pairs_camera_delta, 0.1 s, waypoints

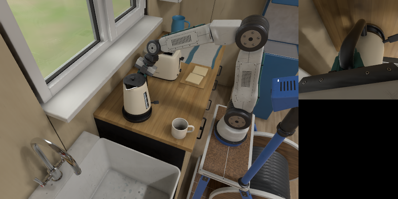R -60 -112 1135, -44 68 59, 85 53 2, 24. Camera 900, 0 -71 -70

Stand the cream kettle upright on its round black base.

position x=+1 y=+1 z=+3 rotation rx=-0.6 ry=+0.6 rz=-0.5 grip=-23
